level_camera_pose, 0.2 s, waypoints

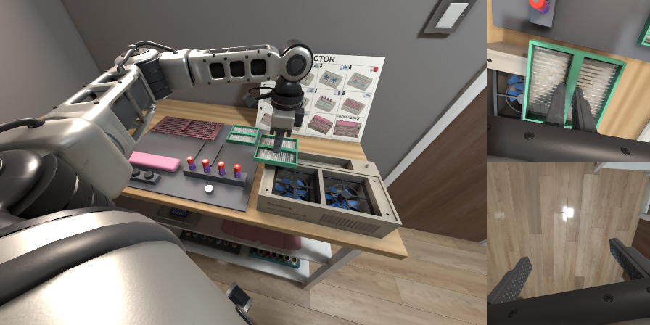R 598 132 -89, 0 100 0, -4 0 100, 110. L 94 288 363, 0 100 0, 24 0 97, 11. Base. Head 37 44. Camera 1222, 0 69 72, 100 0 0
R650533228500600500496500600110 L523572341500600500524500597011 B500500500 E500500

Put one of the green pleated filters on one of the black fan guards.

R649533228499600500495500600110 L530573328500600500523500597000 E497499
